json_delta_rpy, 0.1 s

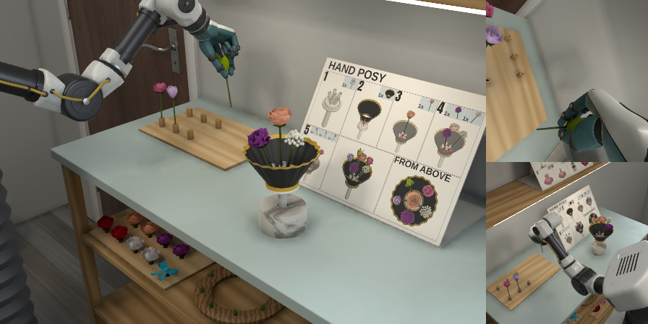R 656 -332 221, 12 -39 -91, 92 39 -5, 0, tips 15 38 124, 23 53 125, 6 53 125, -10 40 63, -21 39 56. Base. Camera -350 -1436 702, 62 65 -44, 71 -70 -5

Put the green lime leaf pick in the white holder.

{"arm": {"position": {"x": -10.2, "y": -18.6, "z": 8.3}, "rotation": {"roll": -0.6, "pitch": 0.4, "yaw": -3.5}}}
